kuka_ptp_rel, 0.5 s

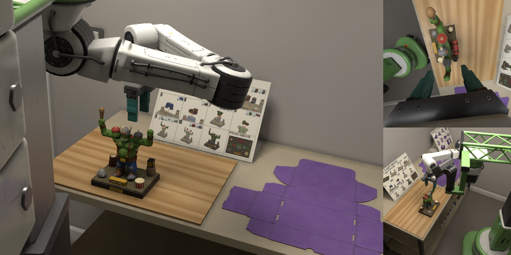R joints 90 77 -91 130 -101 97 -31, 603 -134 1102, 1 0 -100, 94 -35 1, 67. Torso joints 572. Base. Camera -626 -253 1651, 90 -3 -43, 0 -100 7

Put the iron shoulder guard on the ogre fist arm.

PTP_REL {A1 0.76, A2 7.22, A3 5.71, A4 6.53, A5 10.02, A6 -0.19, A7 6.14}
GRIP(93.5)
